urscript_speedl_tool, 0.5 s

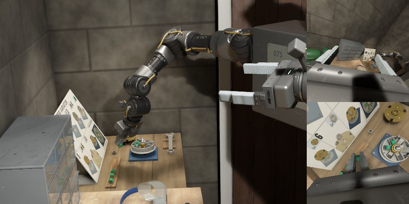R -178 749 1821, -42 82 38, 67 0 74, 13. L 154 269 932, -83 7 56, 53 -22 82, 110. Base. Camera 865, -2 31 95, 100 6 0

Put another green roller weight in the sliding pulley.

speedl(in_tool([-0.003, 0.105, -0.002, -0.40, -0.01, 0.56]), a=5) # right
rq_move(255) # right
speedl(in_tool([0.000, 0.000, 0.000, 0.00, 0.00, 0.00]), a=5) # left
rq_move(0) # left
set_base([0.000, 0.000, 0.000])
